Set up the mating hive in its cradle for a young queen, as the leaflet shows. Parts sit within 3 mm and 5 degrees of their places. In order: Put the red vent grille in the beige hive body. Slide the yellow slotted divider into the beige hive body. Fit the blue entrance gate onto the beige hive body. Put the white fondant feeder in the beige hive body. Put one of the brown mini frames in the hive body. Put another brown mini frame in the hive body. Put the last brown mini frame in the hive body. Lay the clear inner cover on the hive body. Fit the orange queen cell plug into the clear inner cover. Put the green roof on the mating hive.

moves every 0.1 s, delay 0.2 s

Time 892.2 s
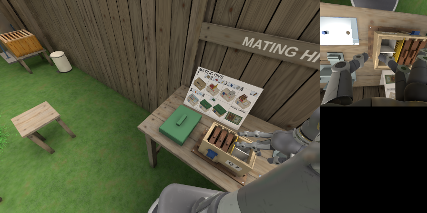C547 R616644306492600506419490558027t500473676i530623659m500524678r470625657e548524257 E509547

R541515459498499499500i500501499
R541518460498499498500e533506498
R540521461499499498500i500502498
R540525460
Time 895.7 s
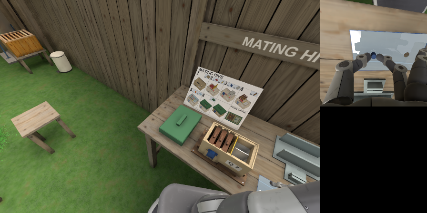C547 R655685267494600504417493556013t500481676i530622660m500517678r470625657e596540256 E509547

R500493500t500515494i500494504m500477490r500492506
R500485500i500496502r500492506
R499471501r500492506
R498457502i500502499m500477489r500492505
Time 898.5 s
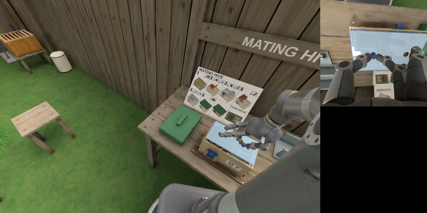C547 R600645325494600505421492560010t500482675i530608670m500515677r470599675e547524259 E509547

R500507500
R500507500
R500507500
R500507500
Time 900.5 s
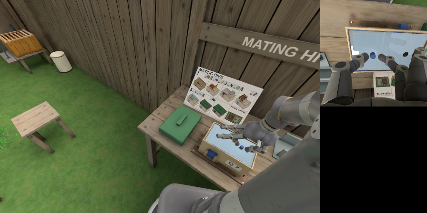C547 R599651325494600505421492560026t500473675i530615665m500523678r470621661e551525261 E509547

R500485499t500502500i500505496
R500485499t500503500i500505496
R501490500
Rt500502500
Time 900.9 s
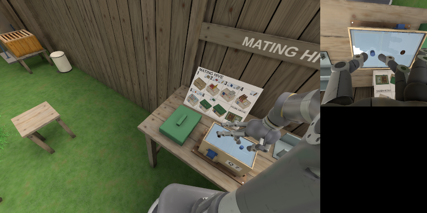C547 R599646324494600506421492560028t500472676i530622660m500523678r470624657e548524259 E509547

Ri500502498
hold
Rm500501500
Rt500491503m500510503
Rt500469507m500531506
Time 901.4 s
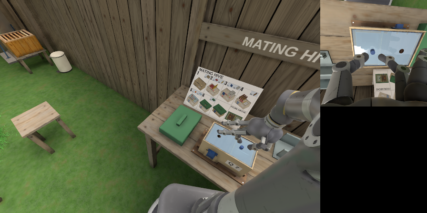C547 R600644324494600505421492560026t500474676i530623659m500523678r470624657e547524258 E509547

Rt500447504m500548503
Rt500444497m500551497
Rt500460493m500538494
hold
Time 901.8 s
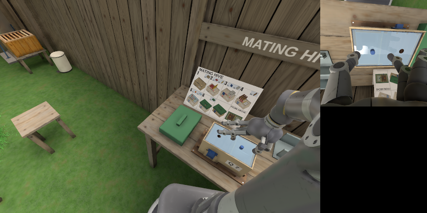C547 R600644324494600505421492560100t500438683i530623659m500561684r470624657e547524258 E509547

Rt500490496
hold
R500499500t500501499i500502498m500497500
R502494499500502500500t500511500m500489500
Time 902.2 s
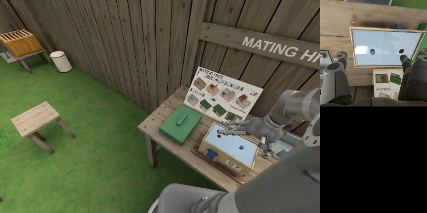C547 R600644324494600505421492560152t500409676i530623659m500590678r470624657e547524258 E509547

R506489497500505500500t500511500m500489500
R517489492500509500500t500510499m500490499
R530492486500514500500t500508499m500490499
R542499481500521500500t500507500m500489500
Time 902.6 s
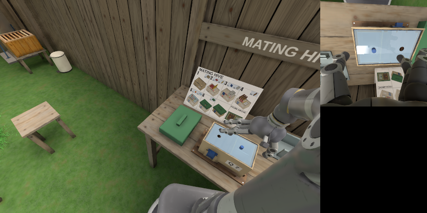C547 R602641323494600506424492564136t500419677i530622659m500578679r470624657e546524258 E509547

R546506479499527499500t500506500m500488500
R545510480499530499500t500507500m500488500
R541511481500531499500t500507500m500488500
R538512482500531499500t500508500m500488500
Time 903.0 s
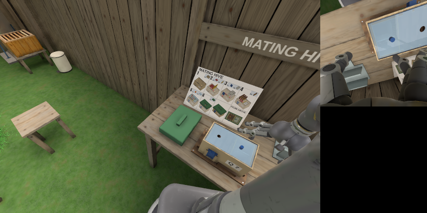C547 R620642315497600507450492587114t500427676i530622660m500565678r470624657e551525259 E509547

R536512483499531499500t500508499m500488500e523505502
R535513484499531499500t500509500m500488496e524505501
R534513484499530498500t500509500m500488490
R532513485499530499500t500510500m500487483
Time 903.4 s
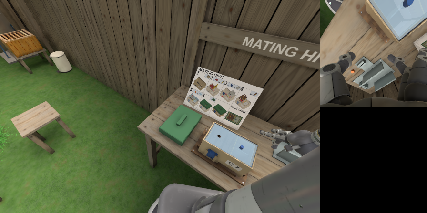C547 R637647308500600507496493600091t500436676i530622660m500550678r470624657e562526261 E509547

R532513487499531499500t500510500m500489487
R533513486499530499500t500510499m500490492
R533514485499530499500t500511493m500491498
R533514485499530499500t500512488m500496499
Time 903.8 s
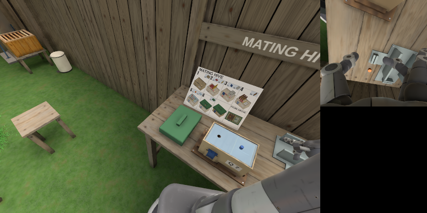C547 R652653301503600504543495590064t500446676i530622660m500533661r470624657e573530263 E509547

R534515485499530499500t500512484m500496500
R536516484499531500500t500512488m500498500
R537517483499531500500t500509493
R540520482499530500500t500507498
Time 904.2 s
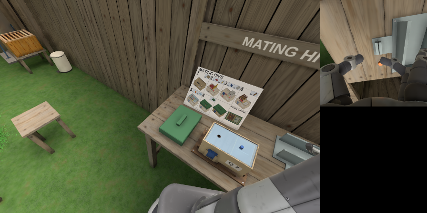C547 R667659294504600501579496561041t500462662i530622660m500527660r470624657e584535267 E509547

R542522482499529499500t500505500
R540524482500525499500t500495503i500502498m500496498r500499501
R534524484500519499500t500502500i500504496m500500499r500501500
R523521489500512499500m500501500
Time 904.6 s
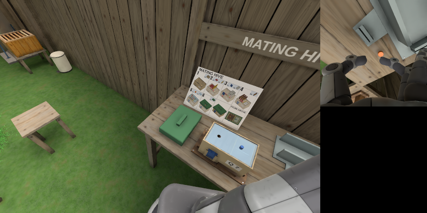C547 R685668286503600497598498519032t500470658i530622660m500525660r470624657e599545272 E509547

R512516495500507499500
R504508498
R501502500
hold
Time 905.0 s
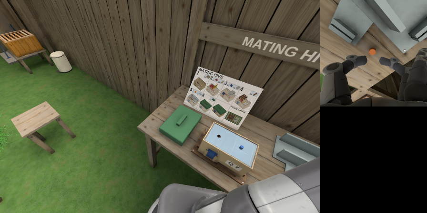C547 R694677282502600497600498502031t500471658i530622660m500525660r470624657e609554274 E509547

R499500500500500500500
R499501500
R499505500e502501497
R498511500
R498518499
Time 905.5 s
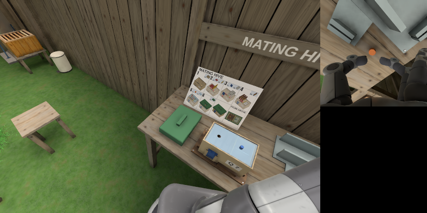C547 R694677282503600497600497502030t500472658i530622660m500526660r470624658e610554274 E509547

R499520500
R500517500
R500511500
R500505500
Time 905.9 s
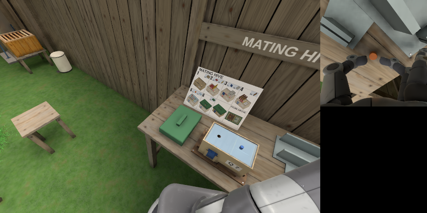C547 R693685282502600497600498502030t500472658i530622660m500526660r470624658e612557274 E509547

hold
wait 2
Rt500508500i500503497m500492500
Rt500501500m500499500
Rt500502499i500501499m500496499r500499501
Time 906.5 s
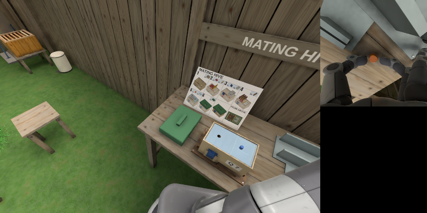C547 R693687282503600497600497502030t500472658i530622660m500526660r470624658e613558274 E509547

Rt500505500i500504497m500495500r500501499
Rt500509500m500496500
Rt500504500m500496500
Rt500498500m500499500
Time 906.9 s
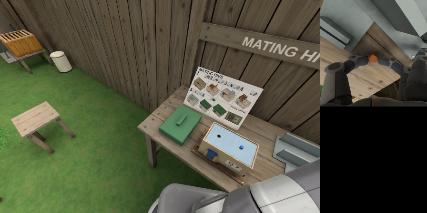C547 R693687282503600497600497502022t500476658i530621660m500520659r470623658e613558274 E509547

Rt500499499i500499501m500495498r500500499
Rt500501498i500493506m500494497r500497503
Rm500496498r500496504
R500497500t500504498i500492506m500495498r500496503
